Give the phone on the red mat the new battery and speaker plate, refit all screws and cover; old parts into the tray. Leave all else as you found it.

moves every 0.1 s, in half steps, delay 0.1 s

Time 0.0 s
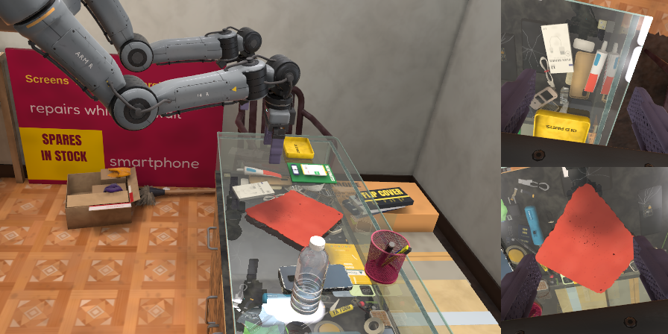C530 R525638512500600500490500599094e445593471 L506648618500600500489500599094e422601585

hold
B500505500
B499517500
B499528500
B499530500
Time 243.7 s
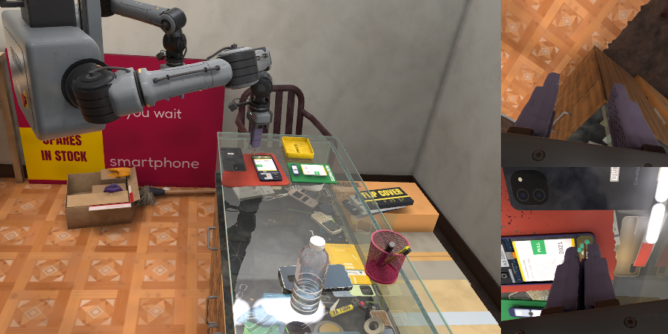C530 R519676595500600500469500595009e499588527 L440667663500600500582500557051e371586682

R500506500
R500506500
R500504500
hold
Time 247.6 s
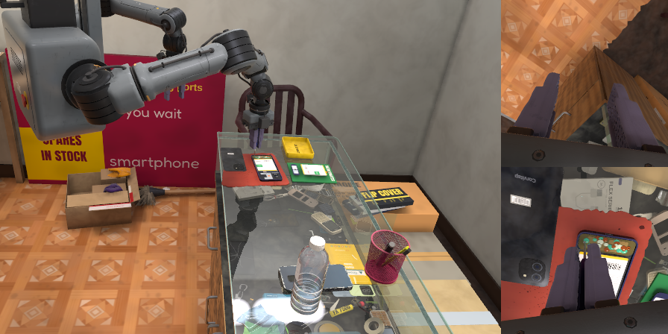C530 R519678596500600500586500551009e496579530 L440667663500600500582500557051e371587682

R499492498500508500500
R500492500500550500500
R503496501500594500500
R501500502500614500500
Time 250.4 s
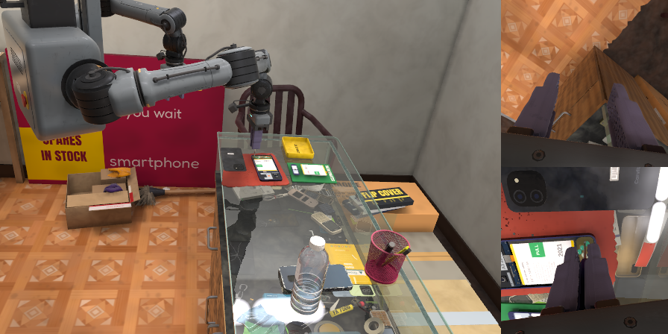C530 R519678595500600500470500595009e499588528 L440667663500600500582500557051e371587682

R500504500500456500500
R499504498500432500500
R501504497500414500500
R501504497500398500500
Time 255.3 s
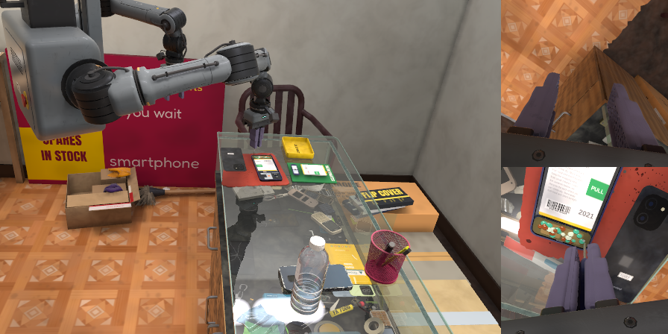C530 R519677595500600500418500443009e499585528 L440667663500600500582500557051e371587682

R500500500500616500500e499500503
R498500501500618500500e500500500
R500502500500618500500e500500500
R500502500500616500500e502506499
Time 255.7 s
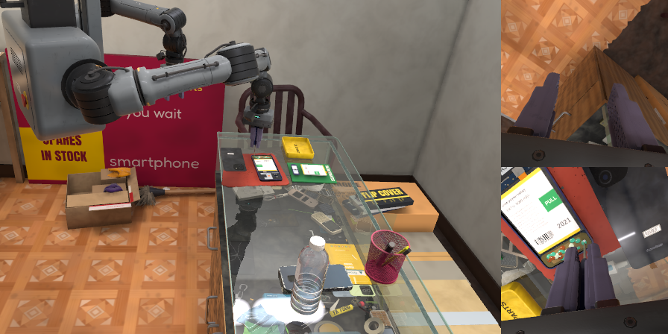C530 R519677595500600500404500529009e499586528 L440667663500600500582500557051e371587682

R498502501500616500500
R498502501500610500500e505520497
R500504500500568500500
R500504500500522500500
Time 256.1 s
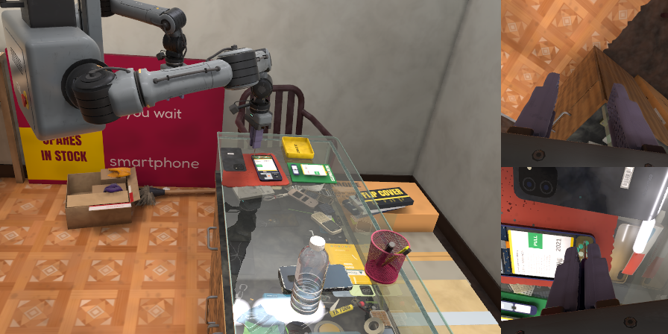C530 R519677595500600500452500588009e499588527 L440667663500600500582500557051e371586682

R500506500
R500504500500496500500
R500504500500478500500
R500504500500454500500
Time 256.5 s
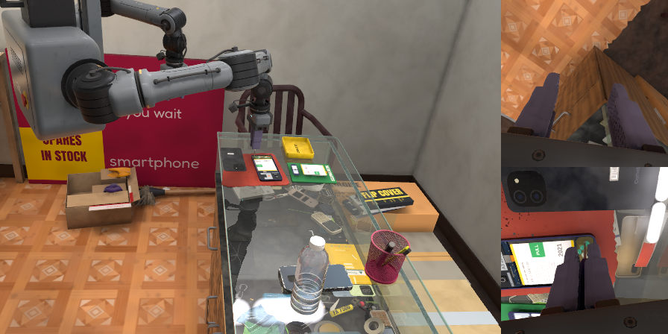C530 R519678595499600500469500595009e500589528 L440667663500600500582500557051e371586682

R499504498500432500500
R499504498500414500500
R499504498500396500500e493476504
R501504497500386500500
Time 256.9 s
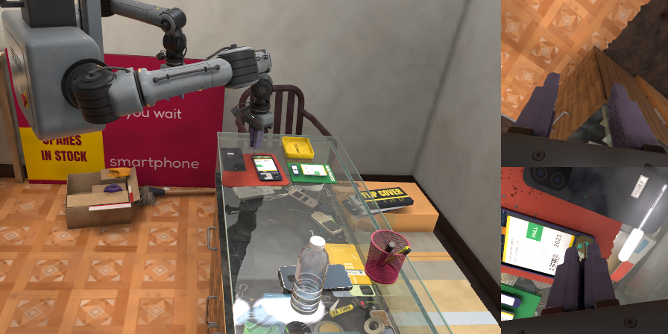C530 R519678595500600500429500571009e499587528 L440667663500600500582500557051e371587682

R502504499500382500500
R500504500499382498500
R500504500499382498500
R500504500500380500500
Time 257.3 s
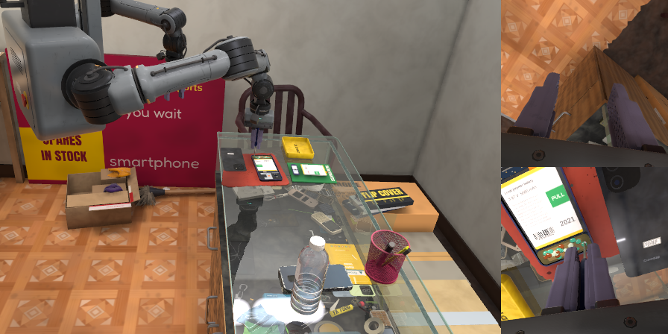C530 R519678595500600500400500491009e497582529 L440667663500600500582500557051e371587682

R500504500500380500500e485470511
R499504498500380500500e490480510
R499504498500382500500e498496504
R500504500500382500500e503508501
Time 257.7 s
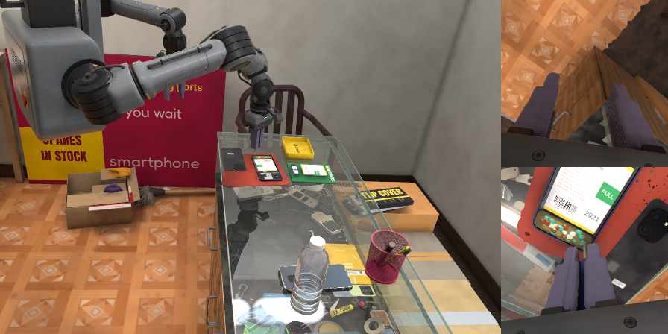C530 R519678595500600500446500416009e495577531 L440667663500600500582500557051e371587682

R497504499500380500500
R497504499500382500500e499500503
R497504499499382498500e503508501
R497504499500382500500e503506501
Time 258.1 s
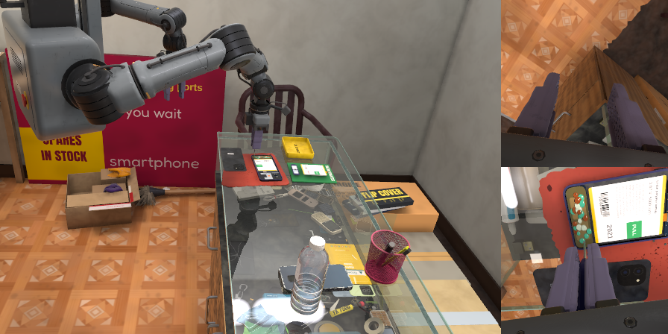C530 R519678596500600500532500405009e495576531 L440667663500600500582500557051e371587682

R499504498498382501500e499500503
R499504498498382501500e499502503
R499504498498382501500e502504499
R497504499500382500500e502502499
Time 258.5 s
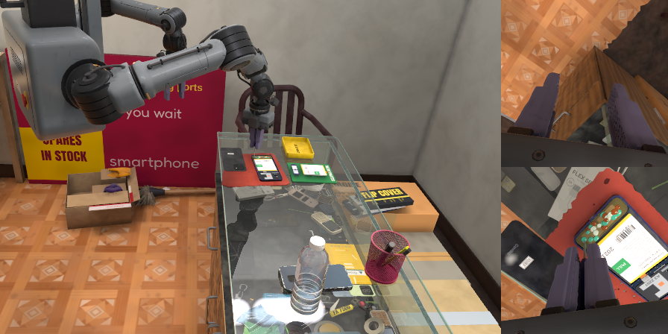C530 R519678596500600500594500466009e495577531 L440667663500600500582500557051e371587682

R497504499500392500500e505510497
R497504499498410501500e509522492
R499504498499446503500
R500504500
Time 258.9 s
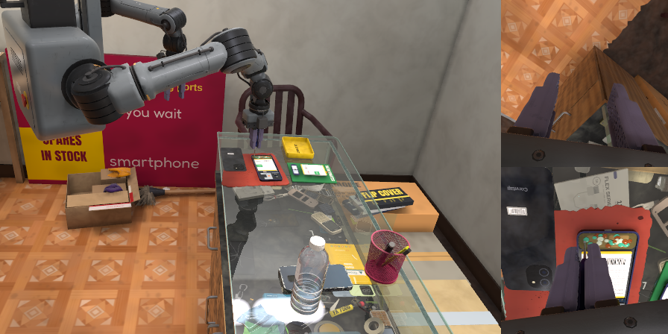C530 R519678596501600500590500544009e496579530 L440667663500600500582500557051e371587682

R500504500500496500500
hold
hold
hold
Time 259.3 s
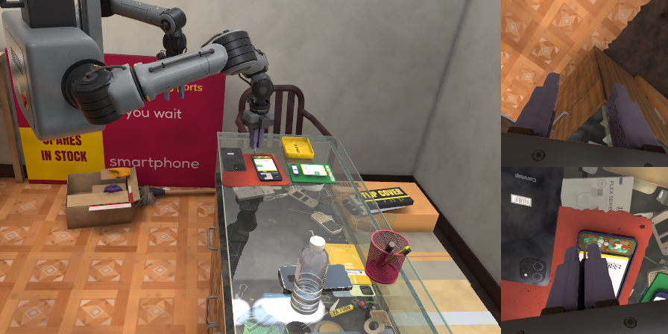C530 R519678596500600500586500551009e496579530 L440667663500600500582500557051e371587682

hold
hold
R500498500
R500492500500508500500
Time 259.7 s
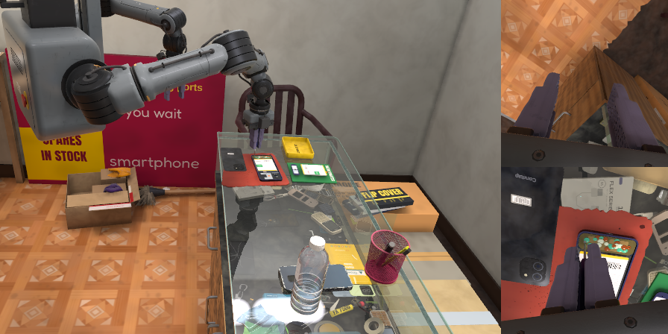C530 R519678596500600500586500551009e496579530 L440667663500600500582500557051e371587682

R500492500500550500500
R500496500500594500500
R500500500500612500500
R501500502499616498500
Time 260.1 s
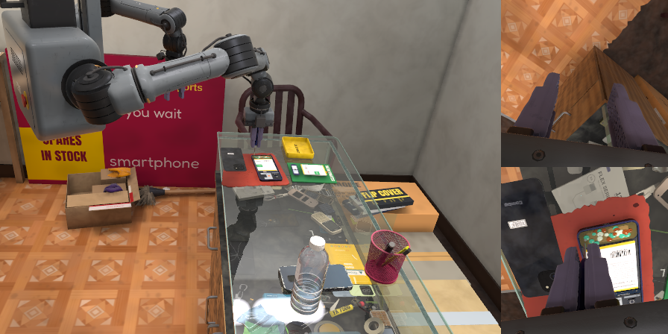C530 R519676596500600500600500505009e497581529 L440667663500600500582500557051e371587682

R500500500499618498500e507522496
R500500500500616500500e502506496
R502500499500616500500e499496498
R502500499500618500500e500498500
